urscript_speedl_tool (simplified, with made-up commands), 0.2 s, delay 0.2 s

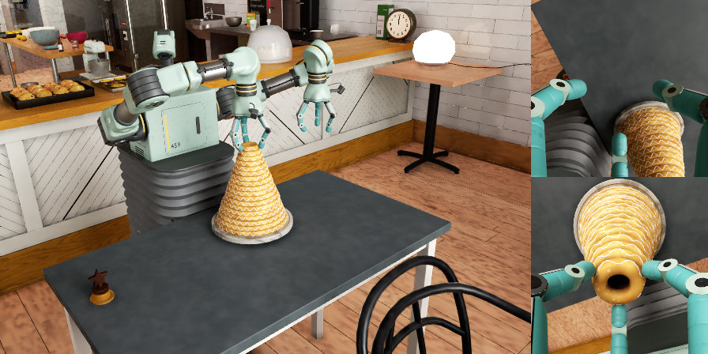R -64 482 1374, 0 100 0, -97 0 25, 55, tips 0 -37 146, 31 17 146, -31 17 146. L 158 498 1574, 0 100 0, 78 0 -63, 76, tips 0 46 146, 40 -23 147, -39 -23 146. Base. Camera 759, -1 40 92, 100 3 0

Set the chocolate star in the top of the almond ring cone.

right: speedl(in_tool([0.102, 0.058, -0.027, 0.01, 0.00, 0.28]), a=5)
right: rq_move(138)
right: set_thumb([0.000, -0.001, 0.005])
right: set_index([0.004, 0.000, 0.005])
right: set_middle([-0.001, 0.003, 0.005])
left: speedl(in_tool([0.000, 0.000, 0.000, 0.00, 0.00, 0.00]), a=5)
left: rq_move(120)
left: set_thumb([0.000, 0.000, 0.000])
left: set_index([0.000, 0.000, 0.000])
left: set_middle([0.000, 0.000, 0.000])
set_base([0.000, 0.000, 0.00])
